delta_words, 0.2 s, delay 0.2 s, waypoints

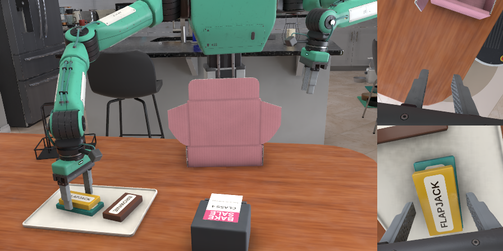R -322 506 886, -1 100 0, -39 0 -92, 75. L 365 301 1155, -14 99 0, -6 -1 100, 34. Base. Camera 542, -2 33 94, 100 5 0

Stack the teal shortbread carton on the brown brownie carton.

R right 0 cw 1 L up 1 near 1 tipaway 0 B500500500
